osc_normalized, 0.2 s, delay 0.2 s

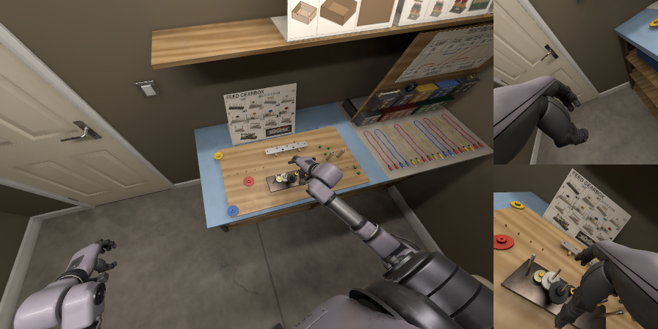R 400 -411 141, 5 5 -100, 97 -26 4, 96, tips 15 -12 123, 26 106 124, 5 106 125, -11 40 68, -27 37 62. L 441 389 206, 0 0 -100, -100 0 0, 44, tips 15 -18 124, 23 -76 126, 5 -76 125, -13 -76 122, -34 -77 109. Base. Head -29 62. Camera 216 -32 871, 41 -23 -88, -49 -87 0

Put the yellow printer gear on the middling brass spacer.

[0.212, 0.018, 0.063, -0.017, 0.026, 0.000, -0.69, 0.001, 0.046, 0.002, -0.003, -0.044, 0.001, 0.000, -0.047, 0.000, 0.000, 0.000, 0.000, 0.000, 0.000, 0.000, 0.000, 0.000, 0.000, 0.000, 0.000, 0.000, 0.08, 0.000, 0.000, 0.000, 0.000, 0.000, 0.000, 0.000, 0.000, 0.000, 0.000, 0.000, 0.000, 0.000, 0.000, 0.000, 0.000, 0.000, 0.000, 0.000, 0.000]
